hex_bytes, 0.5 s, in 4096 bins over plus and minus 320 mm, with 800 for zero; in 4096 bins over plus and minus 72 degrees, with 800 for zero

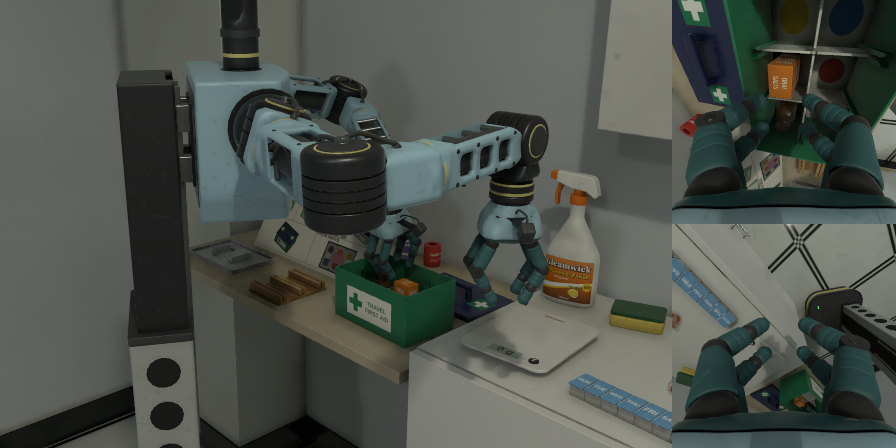R 240 417 986, 0 100 0, -100 0 -6, 29, tips 19 -23 131, 19 23 131, -19 23 131, -19 -23 131. L 120 554 1448, 10 97 21, -74 22 -63, 36, tips 19 26 131, 19 -27 131, -19 -26 131, -19 26 131. Base. Camera 669, 0 31 95, 100 0 0

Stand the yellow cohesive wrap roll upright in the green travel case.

7FE8017FF800800800BCE8008008008008008008008008008008008006416765E77897A45E2A448008107FF8007F28008007EF8008008157FF800800800
